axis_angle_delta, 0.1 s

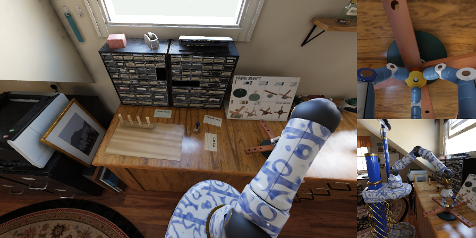R 533 -291 72, 3 0 -100, -93 36 -3, 29, tips 0 -22 132, 19 10 132, -21 11 132. Base. Camera 14 171 785, 61 16 -78, 26 -97 0

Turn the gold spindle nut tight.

position: -0.1 -0.1 -0.1; rotation: -0.01 0.05 1.00 5.0; gripper: 2.9; thumb: 0.0 -0.1 0.0; index: 0.0 0.1 0.0; middle: -0.1 0.0 0.1
base: 0.0 0.0 0.0
